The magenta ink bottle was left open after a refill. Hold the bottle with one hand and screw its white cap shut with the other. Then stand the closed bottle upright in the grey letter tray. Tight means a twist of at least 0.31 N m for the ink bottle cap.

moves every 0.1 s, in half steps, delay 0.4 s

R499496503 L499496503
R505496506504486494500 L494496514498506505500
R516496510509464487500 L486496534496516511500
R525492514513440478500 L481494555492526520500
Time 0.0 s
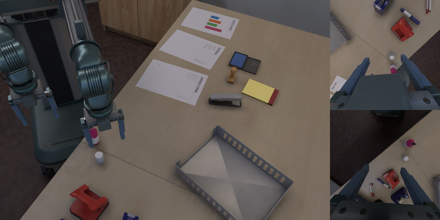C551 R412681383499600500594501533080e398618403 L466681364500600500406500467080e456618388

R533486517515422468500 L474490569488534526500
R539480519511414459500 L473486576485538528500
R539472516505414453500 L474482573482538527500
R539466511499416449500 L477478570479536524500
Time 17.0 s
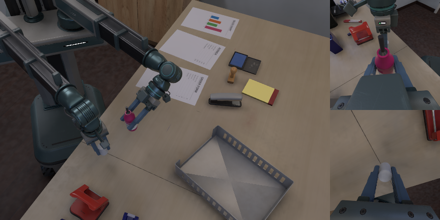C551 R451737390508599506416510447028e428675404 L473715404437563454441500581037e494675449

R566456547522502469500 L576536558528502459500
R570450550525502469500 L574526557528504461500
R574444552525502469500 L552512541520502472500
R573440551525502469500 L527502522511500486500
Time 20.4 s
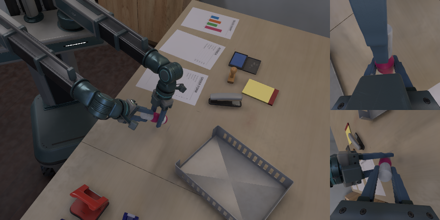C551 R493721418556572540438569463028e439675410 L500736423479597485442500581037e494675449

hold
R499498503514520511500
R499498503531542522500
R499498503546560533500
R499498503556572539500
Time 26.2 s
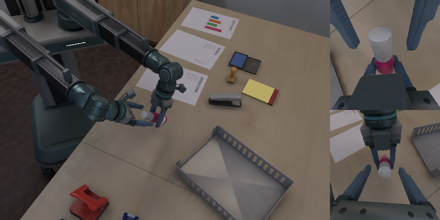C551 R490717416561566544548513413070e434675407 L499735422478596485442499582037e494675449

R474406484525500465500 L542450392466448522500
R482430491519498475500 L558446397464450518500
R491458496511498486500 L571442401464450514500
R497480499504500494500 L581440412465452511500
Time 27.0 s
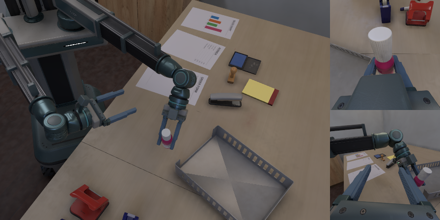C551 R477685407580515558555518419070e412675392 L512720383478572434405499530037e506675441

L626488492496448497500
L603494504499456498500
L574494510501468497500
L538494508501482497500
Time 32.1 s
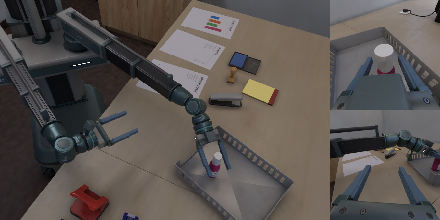C551 R477714407581514558555518418070e412705392 L559731367534540415407499462064e518705436

L481422543469500487500
L479422551469500487500
L476422559470500488500
L475430557472500489500
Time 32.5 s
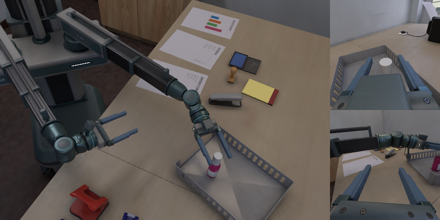C551 R477714407581514558555518418070e412705392 L557716372537517409407499462064e514705443

L484456535483500493500
L495480512
hold
hold
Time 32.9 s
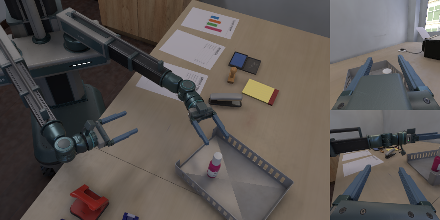C551 R477714407581514558555518418070e412705392 L552701383538493408407499462064e509705454

hold
hold
hold
hold
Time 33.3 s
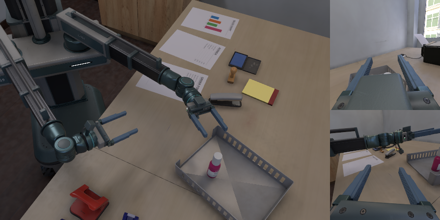C551 R477714407581514558555518418070e412705392 L551698386537488408407499462064e507705458

hold
hold
hold
hold
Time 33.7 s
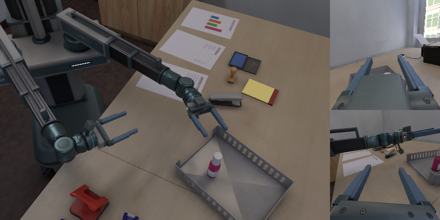C551 R477714407581514558555518418070e412705392 L551698386537488408407499462064e507705458

hold
hold
hold
hold
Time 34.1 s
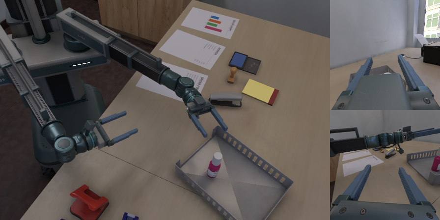C551 R477714407581514558555518418070e412705392 L551698386537488408407499462064e507705458

done
